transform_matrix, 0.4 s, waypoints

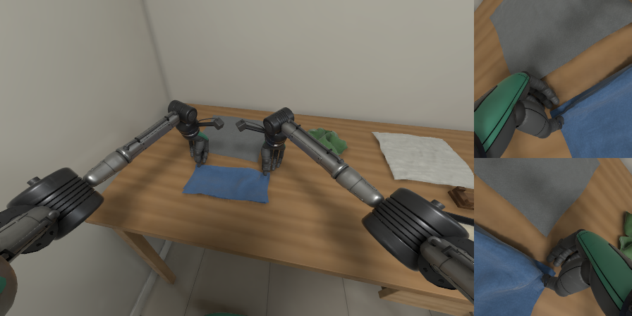R 569 -31 883, -37 2 -93, 93 -6 -37, 21, tips 15 29 124, 21 65 126, 4 65 125, -13 65 121, -28 67 109. L 582 206 882, -37 3 -93, -92 7 37, 21, tips 15 -29 124, 21 -65 126, 4 -65 125, -13 -65 121, -27 -67 109. Base. Head 7 41. Camera 106 10 1384, 71 9 -70, 12 -99 -1
right matrix: 0.063 0.928 -0.367 0.569 0.998 -0.059 0.023 -0.031 0.000 -0.367 -0.930 0.883; gripper: 0.021; thumb: 0.015 0.029 0.124; index: 0.021 0.065 0.126; middle: 0.004 0.065 0.125; ring: -0.013 0.065 0.121; little: -0.028 0.067 0.109
left matrix: -0.073 -0.925 -0.374 0.582 -0.997 0.066 0.030 0.206 -0.003 0.375 -0.927 0.882; gripper: 0.021; thumb: 0.015 -0.029 0.124; index: 0.021 -0.065 0.126; middle: 0.004 -0.065 0.125; ring: -0.013 -0.065 0.121; little: -0.027 -0.067 0.109
base: 0.000 0.000 0.000
head: 0.122 0.722

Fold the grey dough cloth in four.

right matrix: 0.063 0.928 -0.366 0.589 0.998 -0.059 0.022 -0.033 -0.001 -0.367 -0.930 0.891; gripper: 0.022; thumb: 0.015 0.028 0.125; middle: 0.004 0.066 0.126; ring: -0.013 0.065 0.122
left matrix: -0.073 -0.925 -0.373 0.601 -0.997 0.066 0.030 0.205 -0.003 0.375 -0.927 0.891
head: 0.119 0.722
